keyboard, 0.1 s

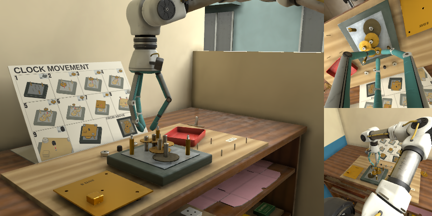R -42 208 794, 0 100 0, -100 0 7, 22, tips 0 -16 199, 16 9 198, -16 9 198. Base. Camera 320, 0 20 98, 100 0 0

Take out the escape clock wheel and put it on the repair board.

> f5 x22
